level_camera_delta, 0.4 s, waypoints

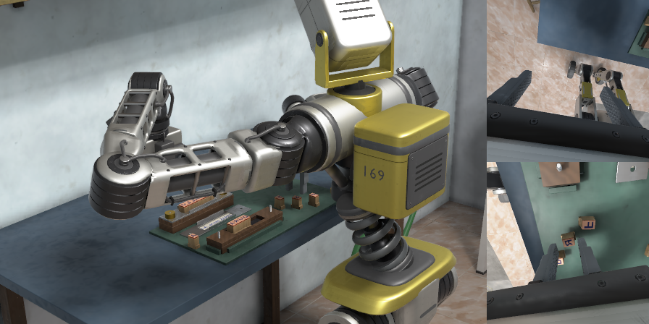R 109 827 1902, 0 100 1, -82 -1 57, 32. L -186 623 1419, 0 100 0, 68 0 74, 110. Base. Camera 895, -1 37 93, 100 3 0

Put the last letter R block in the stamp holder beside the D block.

R500532500 L500500500 B500500500
